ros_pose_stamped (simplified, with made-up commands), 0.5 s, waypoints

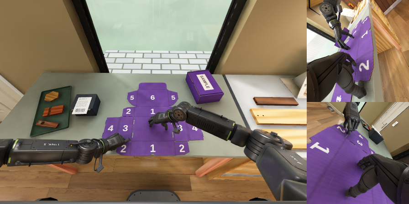R 457 -26 874, 1 1 -100, 25 97 1, 71, tips 12 -3 104, 18 81 105, 3 79 104, -10 81 102, -23 79 90. L 363 164 861, 25 -1 -97, -50 86 -13, 28, tips 11 -11 90, 13 -68 91, 5 -37 63, -8 -34 55, -18 -33 50. Base. Head 0 52. Camera 124 2 1520, 62 0 -79, 0 -100 0
right_pose: {position: {x: 0.4567, y: -0.0262, z: 0.8737}, orientation: {x: 0.127, y: 0.992, z: 0.004, w: 0.004}}
right_gripper: {position: 0.0708}
right_thumb: {thumb_x: 0.0124, thumb_y: -0.0034, thumb_z: 0.1043}
right_index: {index_x: 0.0176, index_y: 0.0810, index_z: 0.1051}
right_middle: {middle_x: 0.0030, middle_y: 0.0791, middle_z: 0.1043}
right_ring: {ring_x: -0.0104, ring_y: 0.0809, ring_z: 0.1022}
right_little: {little_x: -0.0229, little_y: 0.0791, little_z: 0.0901}
left_pose: {position: {x: 0.3626, y: 0.1636, z: 0.8612}, orientation: {x: -0.264, y: 0.956, z: -0.037, w: 0.120}}
left_gripper: {position: 0.0284}
left_thumb: {thumb_x: 0.0113, thumb_y: -0.0111, thumb_z: 0.0905}
left_index: {index_x: 0.0133, index_y: -0.0675, index_z: 0.0911}
left_middle: {middle_x: 0.0055, middle_y: -0.0367, middle_z: 0.0626}
left_ring: {ring_x: -0.0084, ring_y: -0.0335, ring_z: 0.0551}
left_little: {little_x: -0.0183, little_y: -0.0327, little_z: 0.0503}
base: {forward: 0.0000, left: 0.0000, turn_left: 0.000}
head: {pan: 0.001, tilt: 0.908}

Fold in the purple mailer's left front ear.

right_pose: {position: {x: 0.4561, y: -0.0281, z: 0.8634}, orientation: {x: 0.127, y: 0.992, z: 0.003, w: 0.000}}
right_gripper: {position: 0.0707}
right_thumb: {thumb_x: 0.0124, thumb_y: -0.0011, thumb_z: 0.1042}
right_index: {index_x: 0.0176, index_y: 0.0803, index_z: 0.1050}
right_middle: {middle_x: 0.0039, middle_y: 0.0827, middle_z: 0.1061}
right_ring: {ring_x: -0.0104, ring_y: 0.0807, ring_z: 0.1022}
right_little: {little_x: -0.0228, little_y: 0.0820, little_z: 0.0896}
left_pose: {position: {x: 0.3632, y: 0.1564, z: 0.8640}, orientation: {x: -0.263, y: 0.957, z: -0.038, w: 0.119}}
left_gripper: {position: 0.0278}
left_thumb: {thumb_x: 0.0153, thumb_y: -0.0115, thumb_z: 0.0898}
left_middle: {middle_x: 0.0055, middle_y: -0.0367, middle_z: 0.0627}
left_ring: {ring_x: -0.0085, ring_y: -0.0336, ring_z: 0.0552}
left_little: {little_x: -0.0181, little_y: -0.0327, little_z: 0.0503}
base: {forward: 0.0000, left: 0.0001, turn_left: 0.000}
